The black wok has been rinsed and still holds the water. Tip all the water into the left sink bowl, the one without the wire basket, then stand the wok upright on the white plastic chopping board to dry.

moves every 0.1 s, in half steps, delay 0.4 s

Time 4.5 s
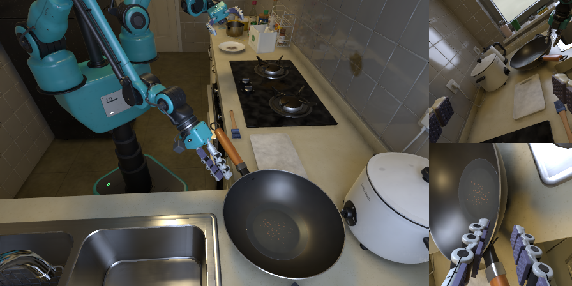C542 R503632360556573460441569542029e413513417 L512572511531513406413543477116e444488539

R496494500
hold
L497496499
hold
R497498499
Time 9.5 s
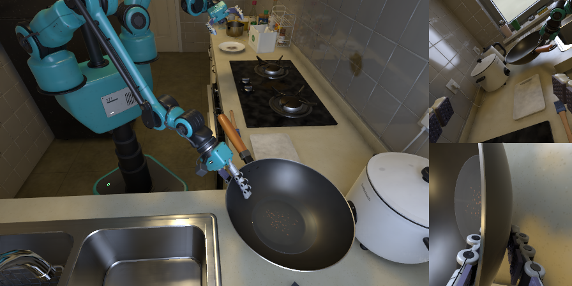C542 R520639348563564456447577536017e421528411 L512571511531513406412543478116e444487539

R473486534495516487500
R466486542496522488500
R462488549497526490500
R458486553497532490500
R457486556497534490500
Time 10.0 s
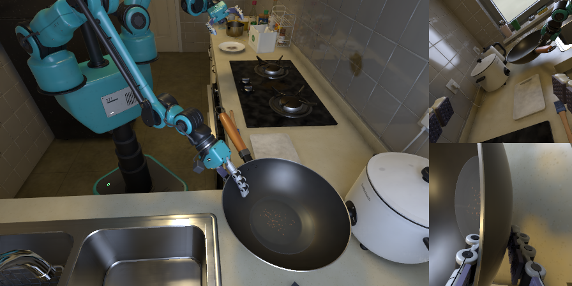C542 R518639349561563452451578539018e421527412 L512571511531513406412543478116e444487539

R456484554499536489500
R458484549500538491500
R459484543498538492500
R463484537499540494500
R465484533497540495500
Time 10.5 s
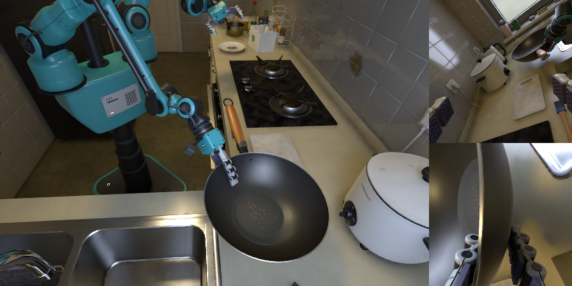C542 R511638359549562440462578550019e423524420 L512571511531513406412543478116e444487539

R467482528497540495500
R468482521497540495500
R470480516497538495500
R471482508497538495500
R472482503496538497500
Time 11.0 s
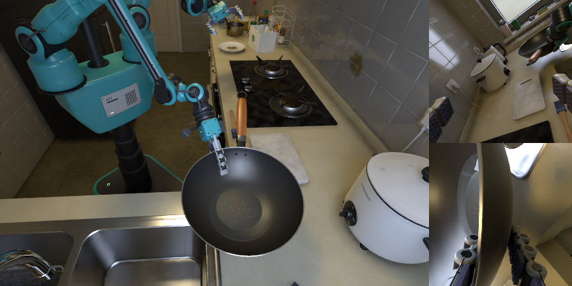C542 R504637368530565430479576562020e425522429 L512571511531513406412543478116e444487539

R472482498496540497500
R471484492495540498500
R473482487495540498500
R472482481495538498500
R471482474496538497500
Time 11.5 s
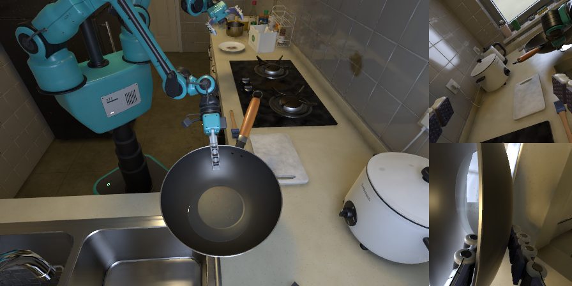C542 R499636370509568428498573568020e426521433 L512571511531513406412543477116e444487539

R469480471499538498500
R470472468504536495500
R472464467508530494500
R476456472514522488500
R478450475518516486500
